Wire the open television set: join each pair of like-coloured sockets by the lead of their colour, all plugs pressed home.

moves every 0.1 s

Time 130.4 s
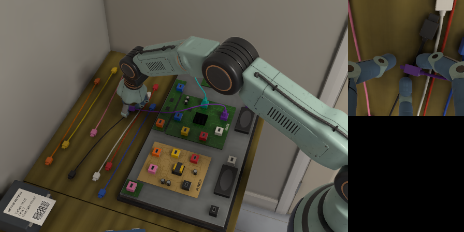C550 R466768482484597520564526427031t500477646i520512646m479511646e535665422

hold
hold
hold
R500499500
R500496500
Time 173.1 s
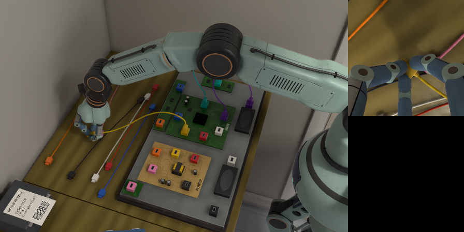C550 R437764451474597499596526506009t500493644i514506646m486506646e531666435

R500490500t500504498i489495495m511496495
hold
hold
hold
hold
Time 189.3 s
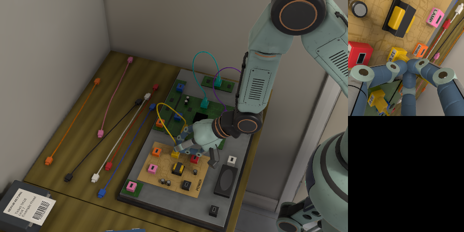C550 R507755430432572511433432530001t500493645i506505648m494508647e563623423

R498499500
R498497500
R498496500
R499496500
hold
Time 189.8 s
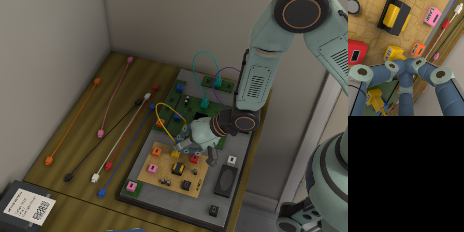C550 R506753430433573510432433531000t500491645i506501648m493504647e565622423

hold
Rt500504498i489496494m509495495
Rt500505498i488495493m510495494
R500500500t500506497i487495492m511494493
Rt500507496i486494491m512494492
Rt500505498i489496494m509496495
Rt500503499i490497495m507497496
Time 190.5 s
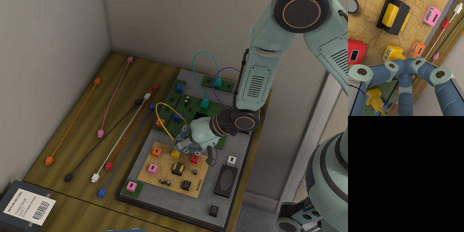C550 R506753430433573510432433531000t500491645i506501648m494503646e565622423

R500500500
hold
Rt500504498
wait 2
Rt500502499i493498495m505498497
Rt500495500i502504498m497503499
Rt500488501i512509499m488508500
Rt500487501i514510499m486509500
Ri515511500m487508501
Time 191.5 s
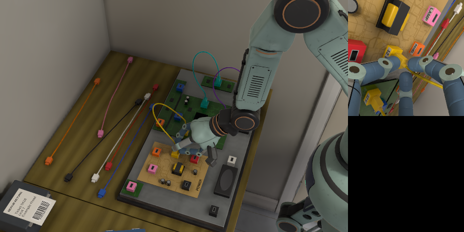C550 R506753430433573510432433530018t500481646i514507646m486508646e565622423

Ri508505500m493504500
Ri503502501m498501501
hold
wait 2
R508491498
R520477496500500501500i499500500
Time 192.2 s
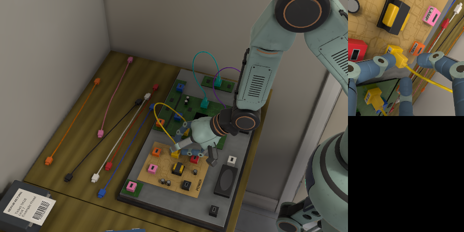C550 R507752430433573510432433531032t500477647i521512647m480512647e566620422

R518462498502498503500
R505451501505495504500
R502455509509490500500
R511469517513486492500
R506481530516484486500
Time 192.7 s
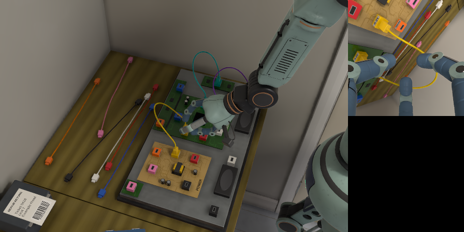C550 R514731433432573510428431512031t500477647i520512647m480512647e590605420

R488487542518483485500
R477492549519483484500
R474495550519484483500
R475495549519484483500
R477496547518484482500
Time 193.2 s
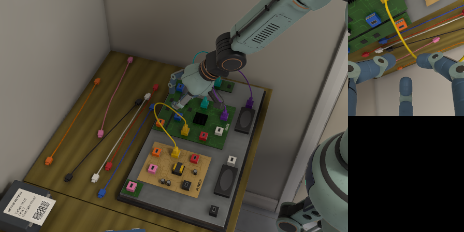C550 R504727458452585520415460466031t500477647i520512647m480512647e588606426

R477497547517485481500
R477499546517485481500
R477502544518485480500
R477506542517486479500
R477511540516487478500
